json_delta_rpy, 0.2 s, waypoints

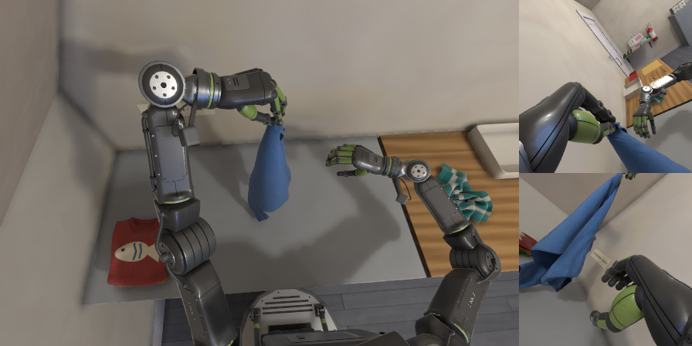R 552 -124 218, 22 67 -71, 25 66 71, 52, tips 15 14 124, 21 80 125, 4 80 126, -12 81 122, -28 82 109. L 510 92 525, 9 -50 -86, -14 85 -51, 0, tips 15 -39 125, 22 -50 125, 7 -49 126, -13 -47 122, -27 -49 109. Base. Camera 181 147 920, 46 -3 -89, -6 -100 0

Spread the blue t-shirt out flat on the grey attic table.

{"right": {"position": {"x": 0.0, "y": -0.1, "z": -0.2}, "rotation": {"roll": -0.2, "pitch": 0.1, "yaw": -0.2}, "thumb": {"thumb_x": 0.0, "thumb_y": -0.1, "thumb_z": 0.0}, "index": {"index_x": 0.0, "index_y": 0.0, "index_z": -0.4}, "middle": {"middle_x": 0.0, "middle_y": 0.2, "middle_z": -0.4}, "ring": {"ring_x": 0.0, "ring_y": -0.2, "ring_z": 0.0}, "little": {"little_x": 0.2, "little_y": -0.2, "little_z": 0.0}}, "left": {"position": {"x": 0.9, "y": -0.2, "z": -0.3}, "rotation": {"roll": -0.1, "pitch": 0.0, "yaw": 0.4}, "thumb": {"thumb_x": 4.9, "thumb_y": -35.3, "thumb_z": -18.3}, "index": {"index_x": -4.0, "index_y": 19.9, "index_z": -9.8}, "middle": {"middle_x": -2.1, "middle_y": 11.7, "middle_z": -6.6}, "ring": {"ring_x": 0.0, "ring_y": 0.1, "ring_z": 0.0}, "little": {"little_x": 0.1, "little_y": 0.0, "little_z": 0.0}}, "base": {"forward": 0.4, "left": 0.1, "turn_left": -0.1}}
